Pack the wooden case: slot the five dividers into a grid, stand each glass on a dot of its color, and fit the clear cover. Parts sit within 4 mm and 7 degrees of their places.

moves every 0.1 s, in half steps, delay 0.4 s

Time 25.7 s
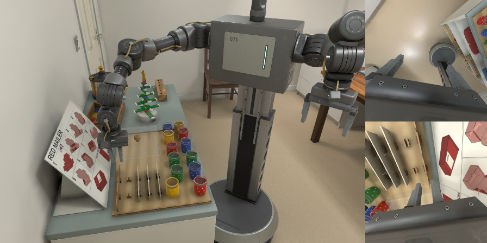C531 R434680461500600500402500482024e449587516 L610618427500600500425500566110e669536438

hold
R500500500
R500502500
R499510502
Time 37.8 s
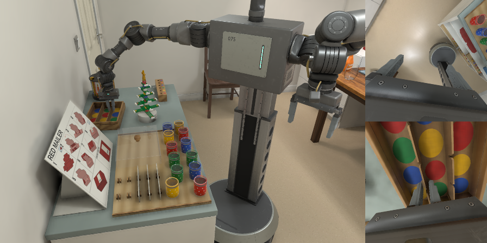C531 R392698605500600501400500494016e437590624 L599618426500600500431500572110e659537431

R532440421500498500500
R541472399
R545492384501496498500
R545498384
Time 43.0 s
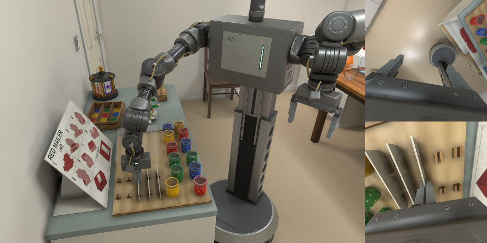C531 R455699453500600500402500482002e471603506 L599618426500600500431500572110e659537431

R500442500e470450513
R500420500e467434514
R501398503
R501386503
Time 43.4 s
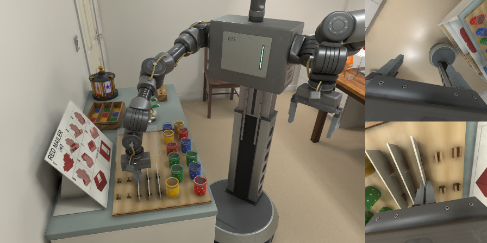C531 R455697453500600500402500482002e471603506 L599618426500600500431500572110e659537431

R495382513500504500500e463412526
R490390531500512500500e458406539
R481424567500524500500e436422567
R471460598501534498500e424444589
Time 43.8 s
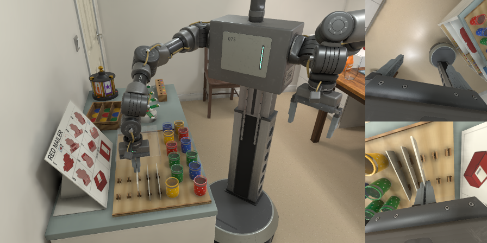C531 R455681453500600500402500482002e464592509 L599618426500600500431500572110e659537431

R464488620501540498500e417468605
R464496620501542498500e425484607
R463500621501542498500e432496611
R466500620501542498500e441500612
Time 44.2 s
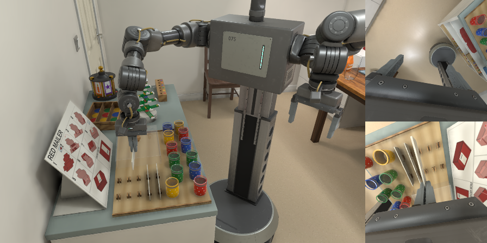C531 R453662461499600500400499493002e456574517 L599618426500600500431500572110e659536431

R467500619500542500500e453486611
R467498619500542500500e462482611
R464500620500542500500
R465500618501540498500
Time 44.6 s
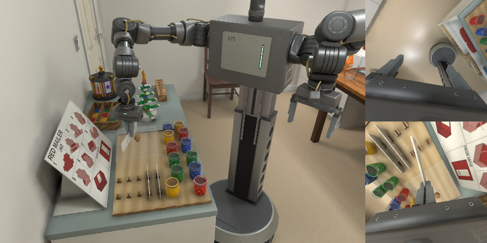C531 R446661485500600500402500522002e440570538 L598618426500600500431500572110e659537431

R464502620503542499500
R464500620502542501500
R461500618500542500500
R456498615500542500500e503512620
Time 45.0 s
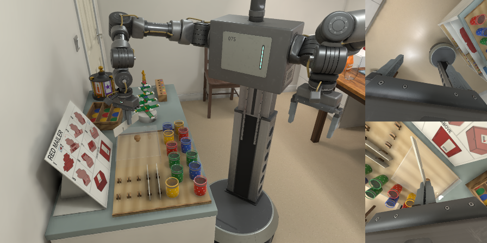C531 R439661508500600499413500549002e432568561 L599618426500600500431500572110e659537431

R446500612500542500500e510510610
R436500604502542501500e513518601
R424500597502542501500e516522584
R416500591502542501500e516518570
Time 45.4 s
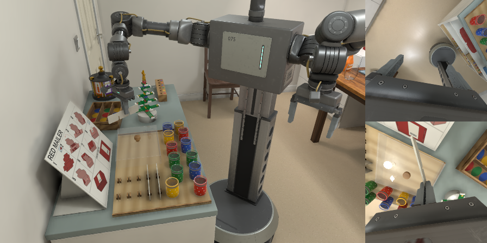C531 R432661532500600500430500571002e429571585 L599618426500600500431500572110e659537431

R408500584500540500500e515514556
R406500581500540500500e512512541
R404502575502538501500e506508519
R403510573502538501500
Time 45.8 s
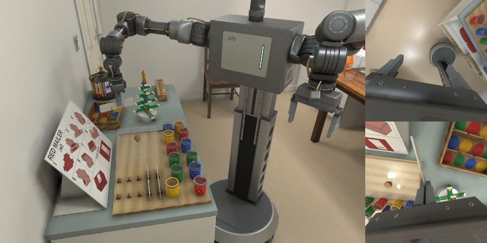C531 R418661552500600500453500589002e431574606 L599618426500600500431500572110e659537431

R420540559502532501500
R439574544501524503500
R464600524501512503500
R485602507
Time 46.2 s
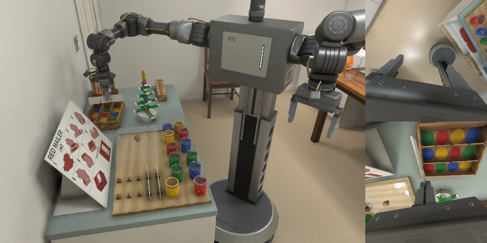C531 R400661568501600500479500598002e433577615 L599618426500600500431500572110e659537431

R497582501
R502554496
R500526496
R501510498
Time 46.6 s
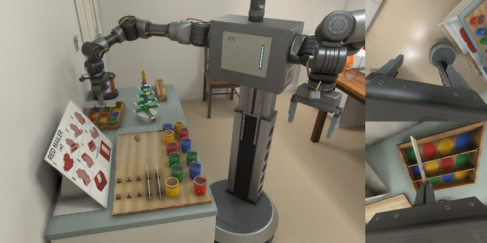C531 R389676576501600500494500600002e432581612 L599618426500600500431500572110e659537431

hold
hold
R501502498
R501506498
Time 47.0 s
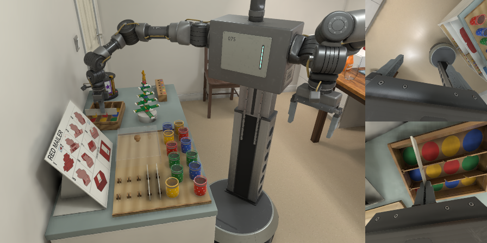C531 R389686576500600500493500600002e431585609 L599618426500600500431500572110e659537431

R503510499
R503512499
R500512500
R498512499
R500512500
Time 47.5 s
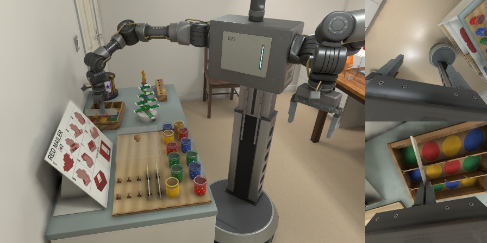C531 R389687576500600500493500600002e431586608 L599618426500600500431500572110e659537431

R500512500
R500512500
R500512500
R500512500
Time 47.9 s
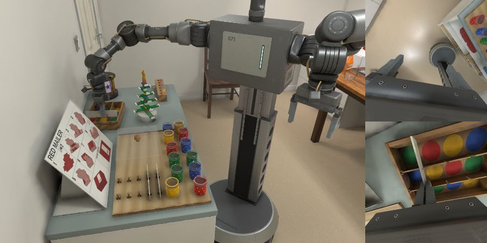C531 R389689576500600500493500600002e431587607 L599618426500600500431500572110e659537431

R500512500
R500512500
R500512500
R500512500
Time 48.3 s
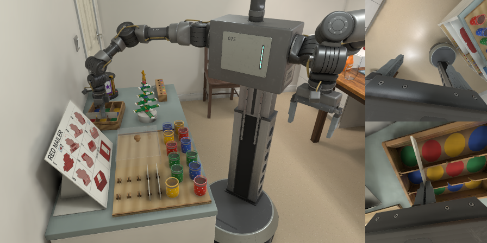C531 R389692576500600500493500600002e431588606 L599618426500600500431500572110e659537431

R500512500
R500512500
R500512500
R500512500
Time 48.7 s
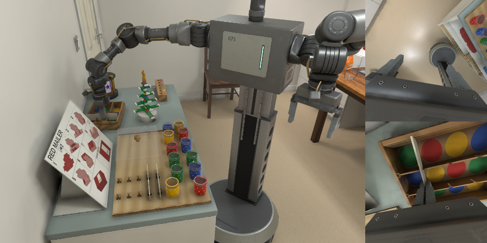C531 R389694576500600500493500600002e431589605 L599618426500600500431500572110e659537431

R500512500
R502510501500502500514
hold
R500502500500500500500
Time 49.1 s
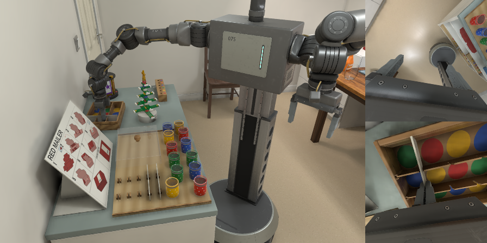C531 R389697576500600500493500600002e430590604 L599618426500600500431500572110e659537431

hold
hold
hold
hold
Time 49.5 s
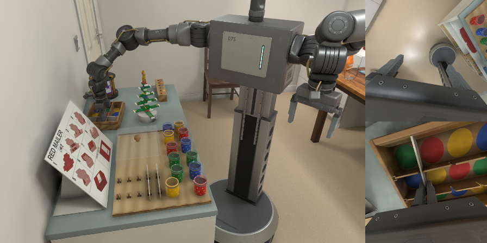C531 R389698576500600500494500600013e430591604 L599618426500600500431500572110e659537431

hold
R500486500
R500468500
R500444500
R504426497
R510412485500494500500
